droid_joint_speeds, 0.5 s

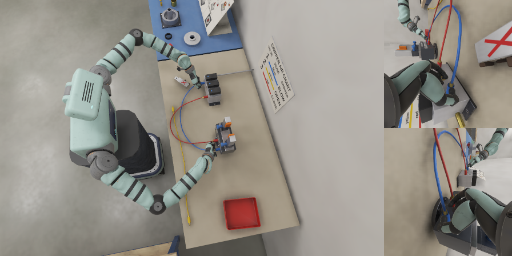R joints 58 58 -49 86 105 -46 -65, 628 -204 54, 62 0 -78, 0 100 0, 15, tips 14 20 91, 14 59 91, 5 37 61. L joints 82 69 -92 83 -44 27 65, 626 250 52, 61 0 -79, 0 100 0, 15, tips 14 -20 91, 14 -59 91, 5 -36 61. Torso joints 231. Base. Camera 445 -431 1227, 6 31 -95, 98 -18 0

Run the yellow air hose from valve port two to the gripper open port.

[-0.05, 0.44, -0.02, 0.56, -0.42, 0.13, 0.78, 0.82, 0.000, 0.000, 0.000, 0.000, 0.000, 0.000, 0.000, 0.000, 0.000, 0.80, 0.16, -0.92, 0.63, -0.23, -0.71, 1.16, 0.83, 0.000, 0.000, 0.000, -0.001, 0.003, 0.001, 0.000, 0.000, 0.000, 0.000, 0.000, 0.000, 0.000]
